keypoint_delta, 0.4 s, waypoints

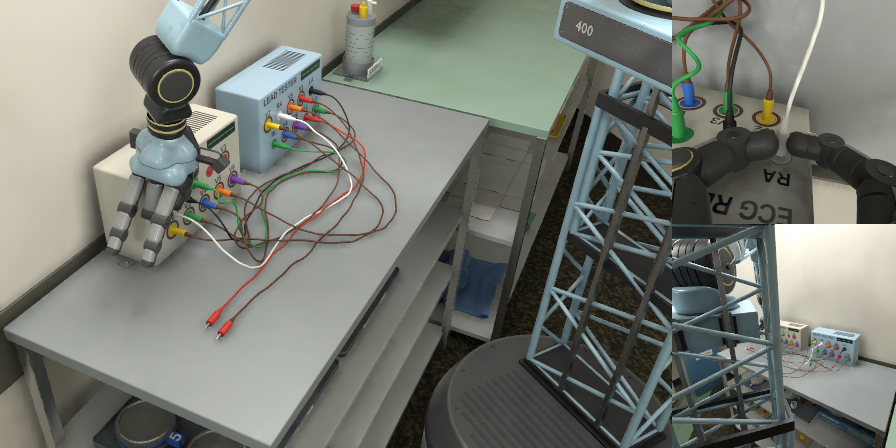R -258 681 988, -9 99 13, -32 10 -94, 5, tips 0 -17 158, 30 126 156, 0 12 160, -30 126 156. Base. Camera 790, 2 57 82, 100 -4 0

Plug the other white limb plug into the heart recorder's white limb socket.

R524507492475493518469495498t500495500i500500500m500506500r500500501 B500500501
